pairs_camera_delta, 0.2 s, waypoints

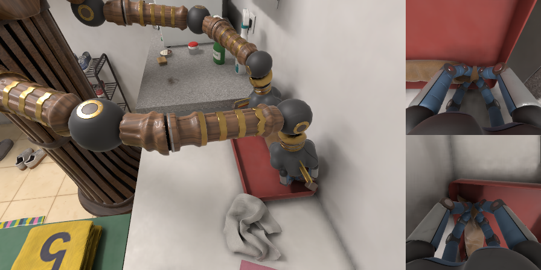R 299 132 627, 34 61 71, -73 -30 61, 8, tips 0 -15 175, 12 0 174, 0 13 175, -11 -5 174. L 275 -52 797, 35 61 71, -73 -30 61, 10, tips 0 15 175, 13 2 175, 1 -14 175, -12 1 174. Base. Camera 1419, -5 -68 -74

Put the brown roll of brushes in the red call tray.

R: position x=+3 y=+1 z=+2 rotation rx=-0.1 ry=+0.5 rz=-0.4 grip=-8 thumb thumb_x=+0 thumb_y=+11 thumb_z=-7 index index_x=-20 index_y=+0 index_z=-13 middle middle_x=+0 middle_y=-21 middle_z=-13 ring ring_x=+18 ring_y=+5 ring_z=-13 | L: position x=+3 y=+1 z=+1 rotation rx=-0.1 ry=+0.5 rz=-0.5 grip=-10 thumb thumb_x=+0 thumb_y=-11 thumb_z=-7 index index_x=-20 index_y=-3 index_z=-12 middle middle_x=-2 middle_y=+21 middle_z=-13 ring ring_x=+18 ring_y=-1 ring_z=-12 | base forward=+0 left=+0 turn_left=+0.0
